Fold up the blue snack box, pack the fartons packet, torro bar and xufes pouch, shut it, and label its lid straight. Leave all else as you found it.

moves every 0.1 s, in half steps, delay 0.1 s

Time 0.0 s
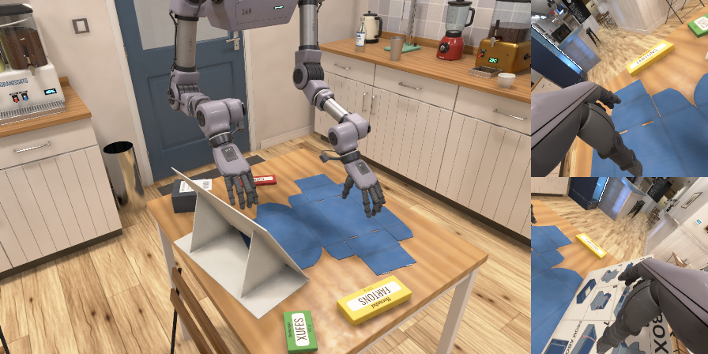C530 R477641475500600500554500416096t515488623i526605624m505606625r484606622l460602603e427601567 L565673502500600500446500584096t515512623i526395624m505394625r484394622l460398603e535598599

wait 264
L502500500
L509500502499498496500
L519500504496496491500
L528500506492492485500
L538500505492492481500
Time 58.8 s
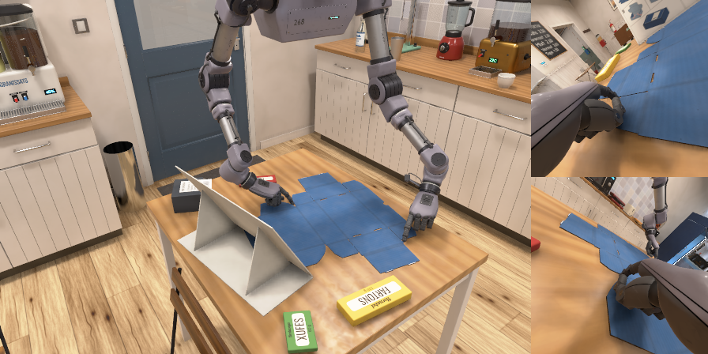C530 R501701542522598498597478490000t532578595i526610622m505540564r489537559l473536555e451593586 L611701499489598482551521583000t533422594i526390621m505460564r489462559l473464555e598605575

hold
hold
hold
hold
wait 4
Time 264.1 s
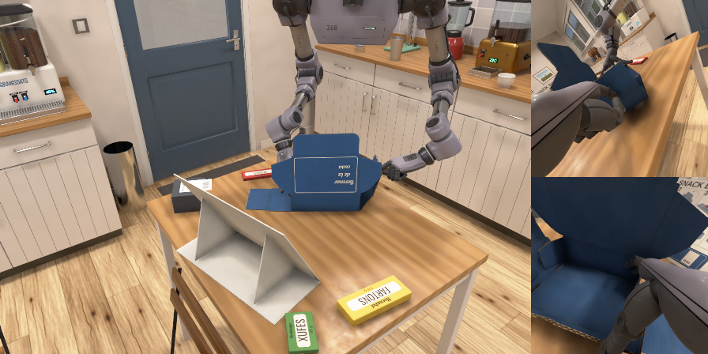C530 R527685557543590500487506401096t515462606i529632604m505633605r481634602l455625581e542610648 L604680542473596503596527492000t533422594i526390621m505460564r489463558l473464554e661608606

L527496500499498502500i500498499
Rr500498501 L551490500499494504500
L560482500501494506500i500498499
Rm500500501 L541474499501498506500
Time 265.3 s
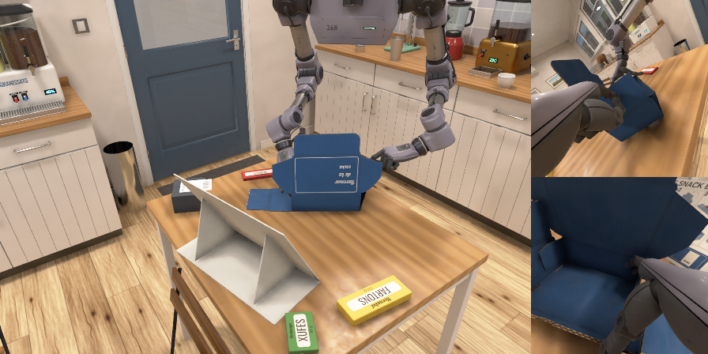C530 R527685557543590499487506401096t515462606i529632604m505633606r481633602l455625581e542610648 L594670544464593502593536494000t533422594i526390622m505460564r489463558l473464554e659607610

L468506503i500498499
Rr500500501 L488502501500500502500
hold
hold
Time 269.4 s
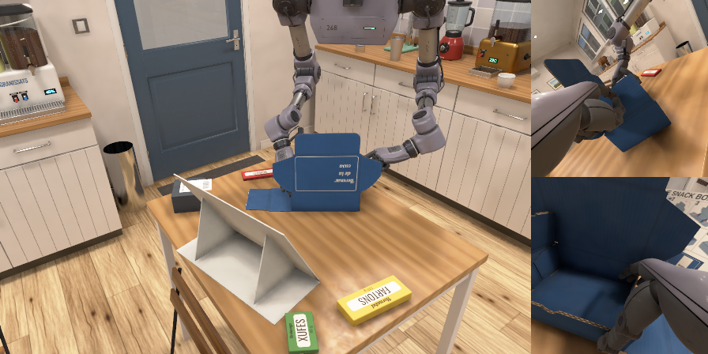C530 R524683556542591494486500401096t515489621i526609621m505615620r483618616l460605601e540609650 L588671544462593502592538494000t533422594i526390621m505460564r489463558l473464554e649611612

Rt500490497r500498500l499505497 Lt500505507m500501504r500500501
Rm500501499r500496500 Lt497525522i500502502m500502519r501503512l500502504
Ri500501499 Lt491561532i499505503m500477551r500496539l501502525
Rm500498500r501493502l499503498 Lt487575524i500504503m500446557r498463560l497481549
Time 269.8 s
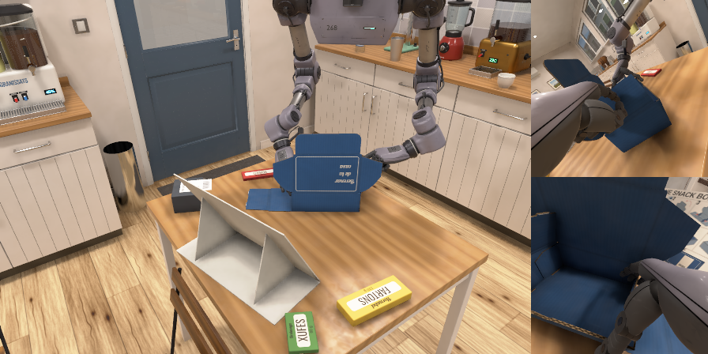C530 R525684557542591494487500401096t515479618i527615620m505617619r482620614l459608599e540609650 L588671544462593502592538494000t532434608i526392622m505463575r489465565l474466556e649611612

Rr501492502 Lt486563510m500435541r495436551l489443548
Rr501491503 Lt489539497i500500501m500452513r495440526l486432524
R503504503 Lt494519496m500477500l490452501
Rm500499501r501491504 Lr499485498l496482495
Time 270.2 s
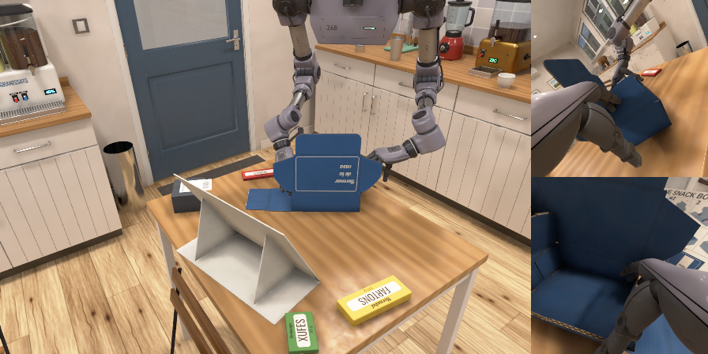C530 R524684557542591494487500401096t515478618i527615619m505616619r483619614l458610597e540609650 L588671544462593502592538494094t517506625i526395625m505399626r485405623l463410608e649611612

Rr501490504 Lr499491499
Rr501490505 L498500500t499496501i500502501m500501500r500499499l501502502
Rm500498501r501490505 L489498505t500493502i500505501m500504500r500504500l500502501
Rt500501500r501489505 L478496509t500493501m500504500r500504500l501502501
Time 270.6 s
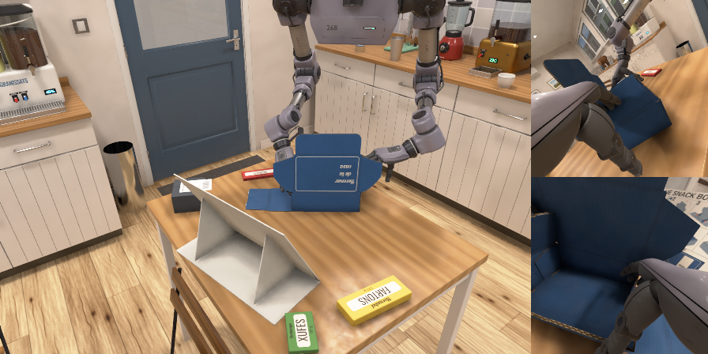C530 R525684557542591494487500401096t515478618i527615619m505616620r483618615l458610597e540609650 L587671544462593502592538494096t515510624i526397625m505396625r484397622l461402605e649611612

L470494511500502500500i500504500m500504500r500503500
Rr501489504 L466494512t500497501i500499500m500500499r500504500l501503501
Rr501489504 L467502508500502498500t500485502i500506501m500503500r500505500l501504502
Rm500499500 L466510506t501471500i499513501m500506500r500505500
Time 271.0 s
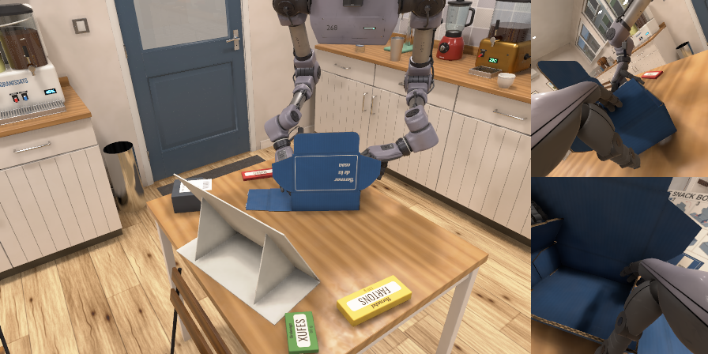C530 R524683557542591494487499401096t515478618i527615619m505615620r483616616l458610597e540609650 L581670546462593503592538493087t515504625i525403626m505401625r485402622l462405606e641612615

Rm500499500 L476512504t501462497i499518500m500510500
Rm500501500r501489504 Lt501471496i499514500m500507500r500502500l500502501
Rm500501500 Lt499513499i500500498m500507500r501509500l502508502
Lt499527500i501491498m500502500r500505500l501504501
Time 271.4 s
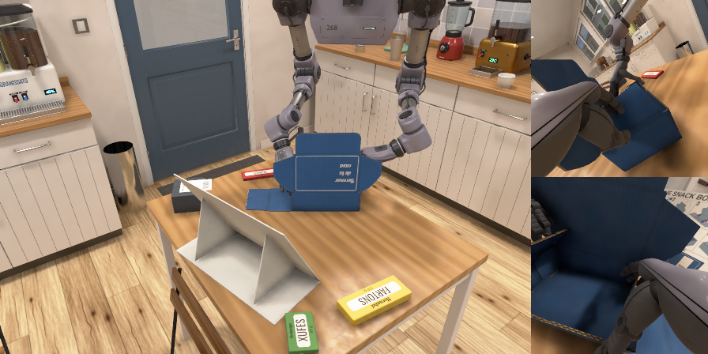C530 R524684557541591494487499401096t515478618i527615619m505615620r483616616l458610597e540609650 L577671547463593503592537493036t516467623i523421627m505411625r485406622l462407608e634612616

L500500500t499529501i501488499m500498501r500501500l500500501
R500500502500500500500 Ll500498500
Rm500501499 Li501494500m500496501
Rt500501500r501490503 Li500495500m500496500l500499500
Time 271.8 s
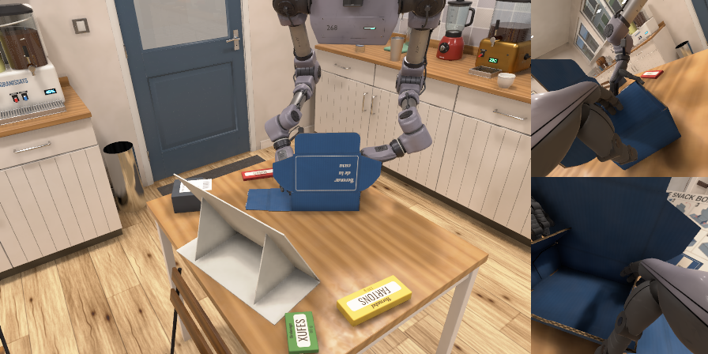C530 R524683557540591493487499401096t515478618i527615619m505614621r483614617l458610597e540609650 L578671547463593503593537493071t515497625i524411626m505411626r485409622l463410609e634612615

Li500496499
R502502500m500503499 Li500496499m500497499
hold
Rm500504499r501492502
R502502500t500502501i500499501m500501500r500495502l501497502 L497502503t500501500i500501500m500499500r500501500l500499500
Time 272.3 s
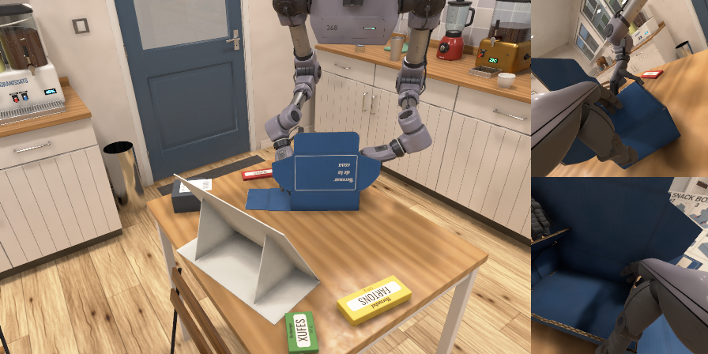C530 R524683557540591494487499401096t515479618i527615619m505614620r483614617l458610597e540609650 L578671547463593503593537493075t515498625i525408625m505408625r485409622l463410609e634612615

R501502498t500507503i500496502m500499501r501494504l501494504 L491504506t500496500i500504500m500502500l500499500
Rt500512504i500493502m500497500r501495504 L488506509t500490500i499507500m500504500l500501500
R501504496t500512504i500494502m500497500 L486506510500498500500t501483500i499509501m500505500l500501500
R501504496t500508503m500498500r501495502 L483512508t501486499i499508500m500505500r500502500l500502501
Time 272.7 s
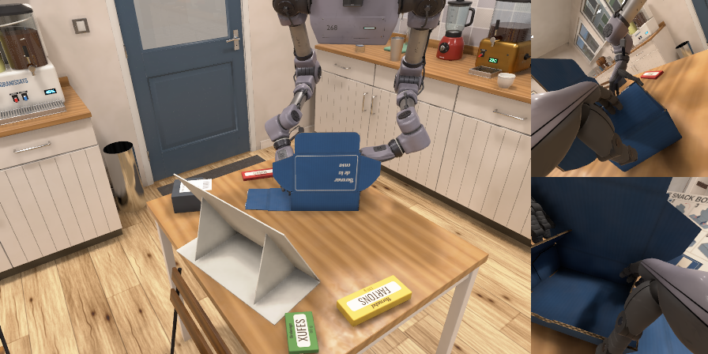C530 R524683557540591493487499401096t515484619i527611621m505613621r483614618l460603603e540609650 L576672548463593503592538493068t515495625i524412625m505411625r485410622l463410609e632612616

L475522508t500505499i500497500m500499500l500499500
L472530503t499509500i500495500m500500501r500503500
Rt500502501m500499501r501494503l500501499 L474532502i501493500l500499499
R503504497t501500500i500501500 L484526500t500503500
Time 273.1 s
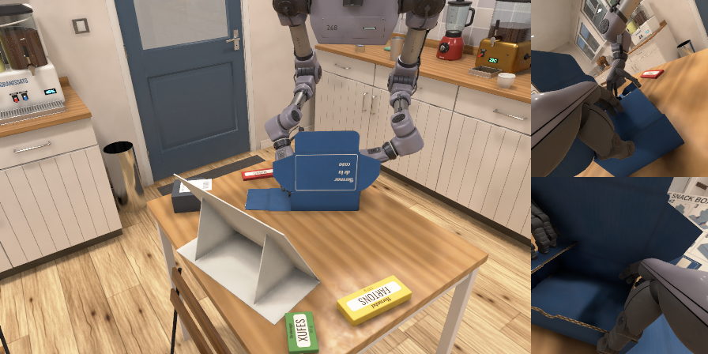C530 R524683556540591493487498401096t515489622i526608622m505611621r483613619l460602603e541609650 L572675549462593503592538494061t515490624i524415625m505413625r486412622l463412609e626612617

Rt500498499l500501500 L494514499i500501500
Rt500497499r501493502
Rt500497499i500501500 Ll500498499
Rt500496499i500503499m500503499r500502498l498507495 Ll499497499
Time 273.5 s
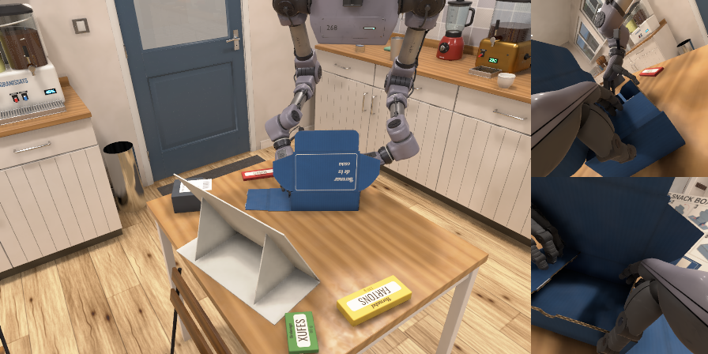C530 R524683556540592493487498401096t515487621i526609622m505610622r483612620l460602603e541609650 L569679549462593502592538494064t515493624i524413625m505414625r486413622l464415610e623613616

Rt500496499l499505496
R502504501t500496498i500503498m500504498r500503498l499506496 Ll499497499
Rt500495497i500503498m500503498r500502499l499504497
Ri500503498
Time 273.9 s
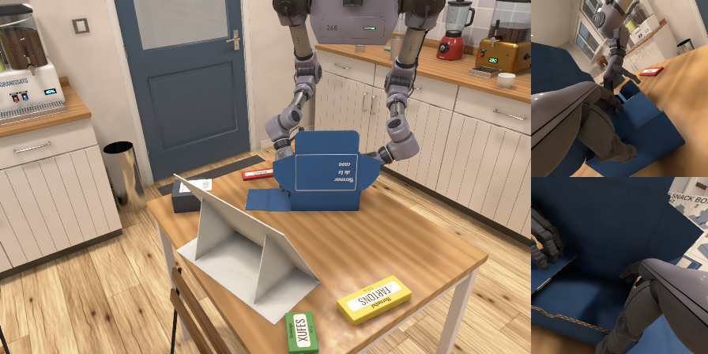C530 R524683556540591493487498401096t515483620i527612621m505614621r483614617l459607599e541609650 L569679549462593502592538494064t515493624i524414626m505413626r486413622l464415610e623613616

Rr500501499 L500508502t500497500i500503500m500503500r500503500l500500499
Rm500501500 L501522504500498500500t500493500m500502500r500504500l500501499
L501530506500496500500t501484499i499507500m500505499r500505500l500502499
L503530505t502473496i499513499m500509499l500500498
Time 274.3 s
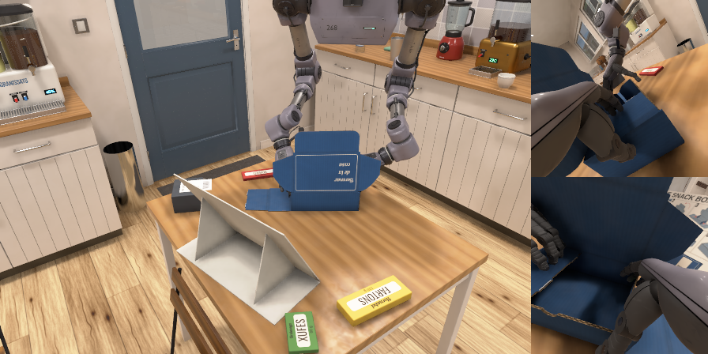C530 R524684556540591493487499401096t515479618i527615619m505616620r483616616l458610597e541609650 L569680549462593502592538494060t515490624i524416626m505414625r486415622l465418611e624613616

L503522503t501481498i499510499m500508499r500504500l500501498
L500512500t500490499i499509499m500507499r500505500l500502498
Rr500498501 Lt499503501i500503500m500502500r501507500l501504499
Rm500498500
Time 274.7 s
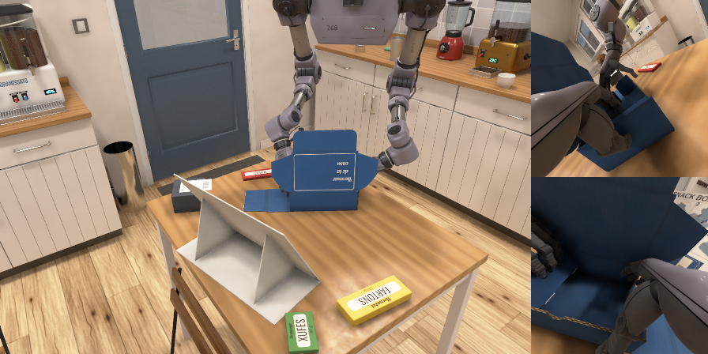C530 R524684556541591494487499401096t515479618i527615619m505618619r483617615l458610597e540609650 L570685550463593502593537495039t516475623i523421625m505421625r486420622l465421610e625613615

Rm500497500 Lt499504500i500502500
Rm500497501r500497502 Lt500499500i500504500m500503501r500504500l501504500
Lt500499500i500503500r500501500l501504500
L499508502t500499500i500501500m500501500l500501500
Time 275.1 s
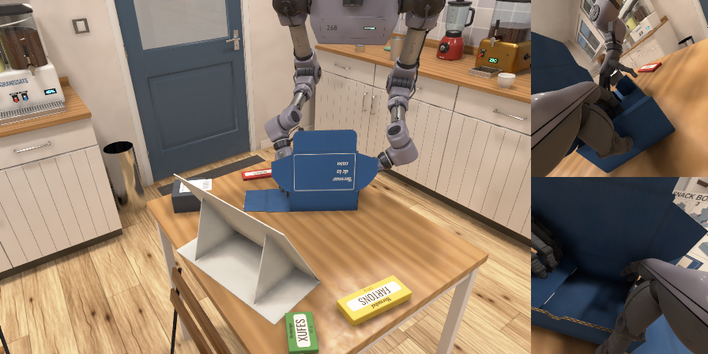C530 R524684556541591494487499401096t515479618i527615619m505616619r483617616l458610597e540609650 L570685550462593502592538495042t515480624i523423625m505422625r487425622l466425609e625613615

L495518503500496500500i500499500m500499499r500499500l499497500
L495524505501494498500t500498500i500502500m500501500r500502499l500501500
L499526504501496494500t501493499i500504500m500503500
Rr500497501 L503522503500500492500m500503500r500502500
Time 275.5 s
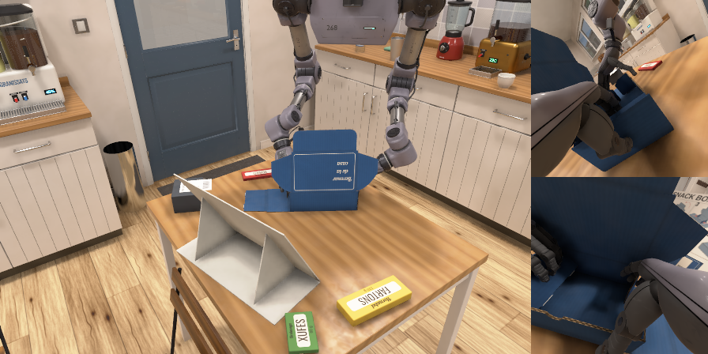C530 R524684556540591494486499401096t515479618i527615619m505616620r483616616l458610597e540609650 L569687550463593501593537498043t515481624i523423625m505423625r487425622l466425609e624613615

L504514501500500492500t501492499i500503500l500502500
L504510501501500494500t501493500i500504500m500502500r500501500
L504506501499500496500t500493499i500505499m500503500r500503499l500502500
L504506501499500496500t500493499i500506499m500504500
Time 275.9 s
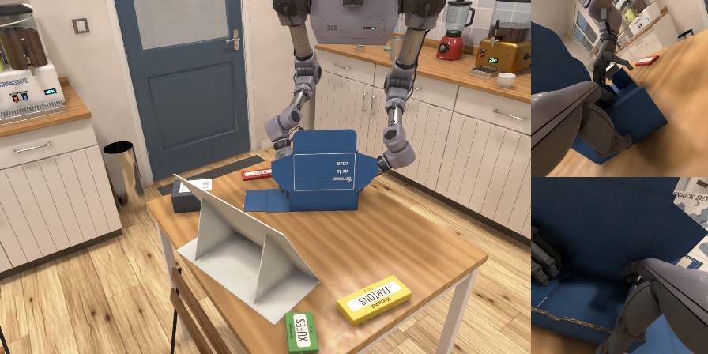C530 R524684556541591494486499401096t515479618i527615619m505616620r483616616l458610597e540609650 L571690550467595501595533498035t515475623i523426625m505425625r487426622l467428609e623613615

L504506501501500494500t500492498i500507498m500505499r500501500l501503500
L504506501501500494500t501492498i500507499r500501500
Lt501491498i500506499m500504499l501503500
Rr500497501 L504504501499500496500t501492499i500506500r500501500
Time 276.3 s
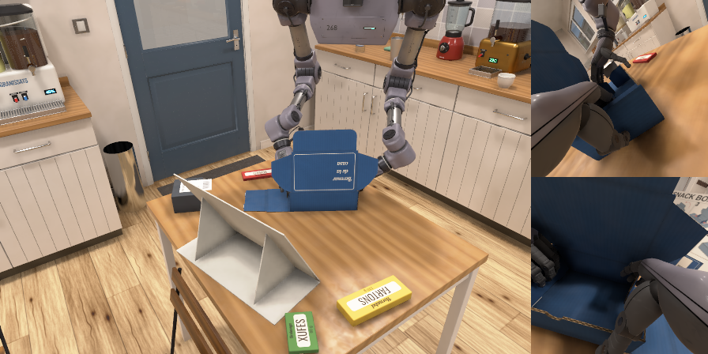C530 R524684556541591494487499401096t515479618i527615619m505616620r483616616l458610597e540609650 L572691550471596501596529497024t515470622i522431624m505430624r487428621l467431609e622613615

Rr500496501 L504504501501500494500t501491498i500506499m500502500r500501500
L502504500t501490498i500507499m500503500r500501500l500502500
Lt501490497i500507498m500504500r500502500l501503500
L500502500t501489497i500507499
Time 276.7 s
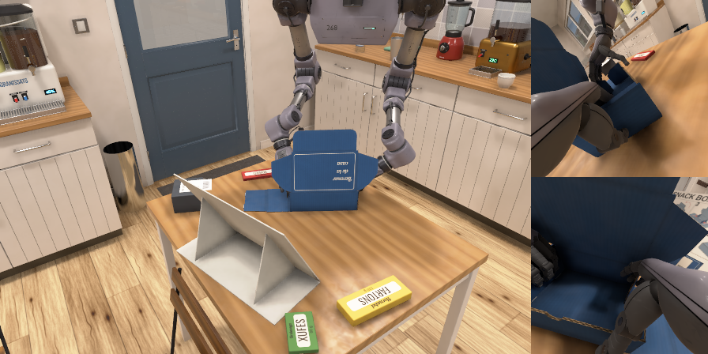C530 R524684556541591494487499401096t515479618i527615619m505616620r483616616l458610597e540609650 L573692550474597501597526498016t515465622i522435624m505433624r487429621l468433609e621613615

Lt501488496i500507498m500504499r500502500l501503500
Rm500499500 Lt501487496i500507498r500502500
Rr500496502 Lt501486495i499508497m500504499
Lt501485495i499509498r500502500l500502500
Lt501484494m500504499r500502500l500503499
Lt502483493i499510497r500502500l500503499
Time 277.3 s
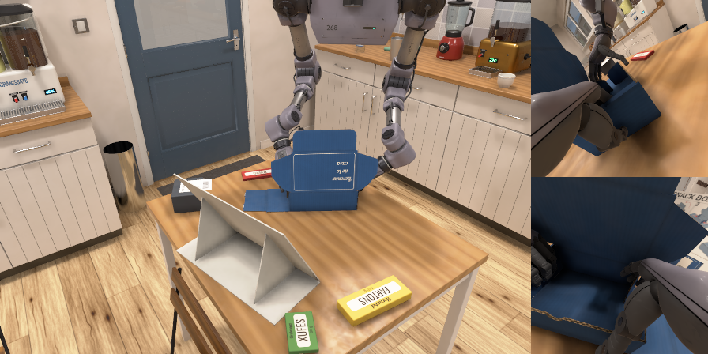C530 R524684556541591494487499401096t515479618i527615619m505616620r483616616l458610597e540609650 L573692551474597501597526497009t515463622i522439624m505438624r487433621l468436610e621613615

L498508500t502481493i499511497m500505499r500502500l500503499
L498520500499500502500t502480492i499511496r500503500l499501500
L500526502499498504500t502479492i499512496m500505499l499501500
L499528502t503478491m500506498r500503499
L499532502t503478490i499514495r500503499l500502500
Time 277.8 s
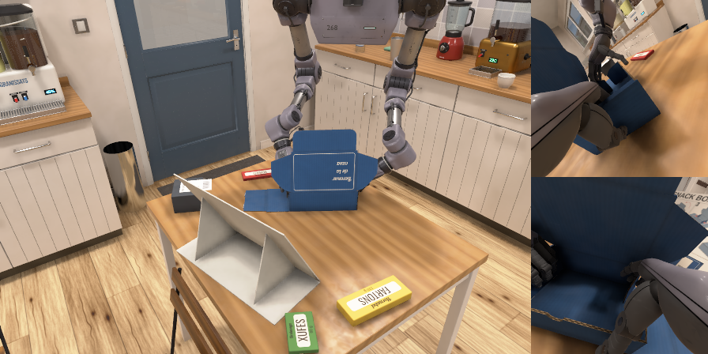C530 R524684556541591494486499401096t515479618i527615619m505616620r483616616l458610597e540609650 L573693550473596500596527497008t515460621i522438624m505437624r488436621l468435609e622613614

Rr500496502 L497534503502500500500t504477490m500507497l500502500
L497536503
Lt503477489i499516494m500508497l500502500
L497528505
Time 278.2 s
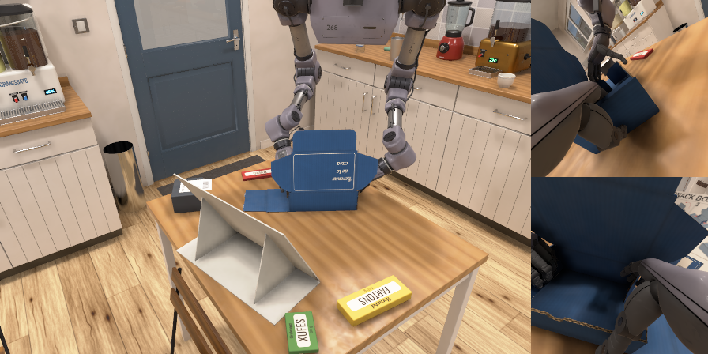C530 R524684556540591494486499401096t515479618i527615619m505616620r483616616l458610597e540609650 L573694550473596499596527496008t516460621i522437625m505437624r488436621l468433609e622613614

Rm500498500 L497522505
L497518505
Rr500495503
hold
hold
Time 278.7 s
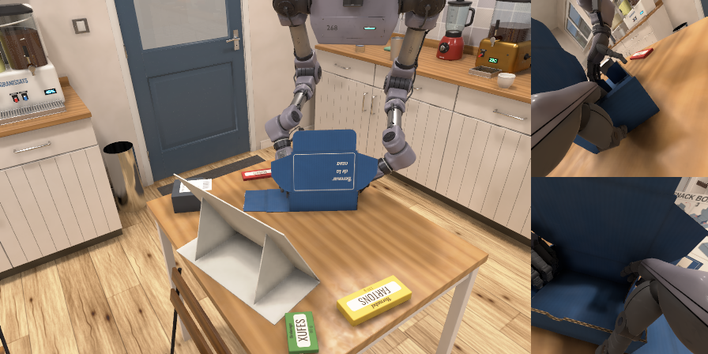C530 R524684556540591494487499401096t515479618i527615619m505616619r483616616l458610597e540609650 L573694550473596499596527496008t515460621i522437625m505437624r488436621l468432609e622613614

hold
R491478506495498497500
R480456511491498498500m500499501
R471446517487500499500r500495501
R470444519485500497500m500501500
